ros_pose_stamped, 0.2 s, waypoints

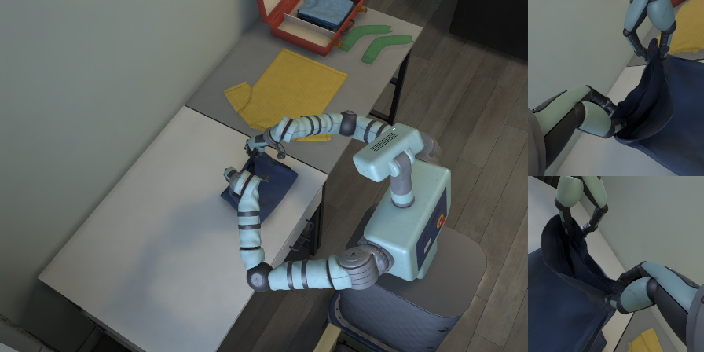R 628 4 328, 12 6 -99, 92 36 14, 0, tips 15 35 103, 18 48 105, 4 46 105. L 628 137 328, 13 -5 -99, -92 36 -14, 0, tips 14 -35 103, 17 -48 106, 3 -47 104. Base. Camera -47 842 1955, 31 -41 -86, -85 -53 -6
right_pose: {position: {x: 0.6276, y: 0.0037, z: 0.3282}, orientation: {x: 0.564, y: 0.823, z: 0.058, w: 0.036}}
right_gripper: {position: 0.0000}
right_thumb: {thumb_x: 0.0154, thumb_y: 0.0346, thumb_z: 0.1033}
right_index: {index_x: 0.0183, index_y: 0.0477, index_z: 0.1053}
right_middle: {middle_x: 0.0044, middle_y: 0.0461, middle_z: 0.1050}
left_pose: {position: {x: 0.6277, y: 0.1368, z: 0.3279}, orientation: {x: -0.564, y: 0.823, z: -0.059, w: 0.040}}
left_gripper: {position: 0.0000}
left_thumb: {thumb_x: 0.0136, thumb_y: -0.0350, thumb_z: 0.1031}
left_index: {index_x: 0.0169, index_y: -0.0480, index_z: 0.1056}
left_middle: {middle_x: 0.0033, middle_y: -0.0467, middle_z: 0.1044}
base: {forward: 0.0000, left: 0.0000, turn_left: 0.000}

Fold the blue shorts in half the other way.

right_pose: {position: {x: 0.6669, y: 0.0028, z: 0.2951}, orientation: {x: 0.565, y: 0.822, z: 0.060, w: 0.039}}
right_thumb: {thumb_x: 0.0175, thumb_y: 0.0615, thumb_z: 0.0879}
right_index: {index_x: 0.0161, index_y: 0.0265, index_z: 0.0945}
right_middle: {middle_x: 0.0040, middle_y: 0.0356, middle_z: 0.0993}
left_pose: {position: {x: 0.6675, y: 0.1374, z: 0.2947}, orientation: {x: -0.566, y: 0.821, z: -0.060, w: 0.042}}
left_thumb: {thumb_x: 0.0170, thumb_y: -0.0627, thumb_z: 0.0874}
left_index: {index_x: 0.0162, index_y: -0.0267, index_z: 0.0949}
left_middle: {middle_x: 0.0038, middle_y: -0.0378, middle_z: 0.0993}
base: {forward: -0.0008, left: 0.0000, turn_left: 0.000}
